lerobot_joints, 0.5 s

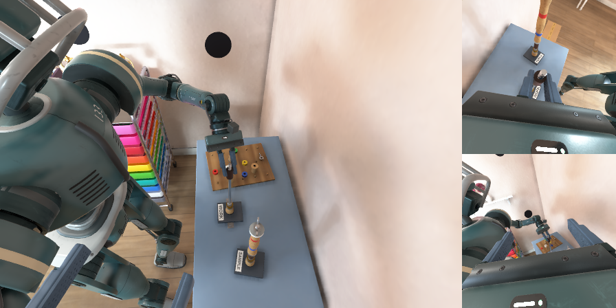R joints 35 47 23 120 -48 84 -17, 318 -230 1358, 13 99 -7, 99 -13 0, 110. L joints 11 53 -18 129 -103 69 -25, 378 152 1008, 25 -65 -71, -93 -37 1, 21. Torso joints 476. Camera 427 -281 1626, -7 63 -77, 99 11 0
{"right_j1.pos": 35.0, "right_j2.pos": 46.8, "right_j3.pos": 23.1, "right_j4.pos": 120.1, "right_j5.pos": -48.1, "right_j6.pos": 83.8, "right_j7.pos": -17.2, "right_grip.pos": 100, "left_j1.pos": 11.2, "left_j2.pos": 52.9, "left_j3.pos": -17.9, "left_j4.pos": 129.3, "left_j5.pos": -102.7, "left_j6.pos": 68.9, "left_j7.pos": -25.1, "left_grip.pos": 19, "t1.pos": 476.3}

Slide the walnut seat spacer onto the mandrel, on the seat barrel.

{"right_j1.pos": 35.2, "right_j2.pos": 46.9, "right_j3.pos": 22.9, "right_j4.pos": 120.0, "right_j5.pos": -48.0, "right_j6.pos": 83.7, "right_j7.pos": -17.1, "right_grip.pos": 100, "left_j1.pos": 1.5, "left_j2.pos": 47.0, "left_j3.pos": -24.3, "left_j4.pos": 116.8, "left_j5.pos": -110.3, "left_j6.pos": 57.6, "left_j7.pos": -39.9, "left_grip.pos": 0, "t1.pos": 475.5}
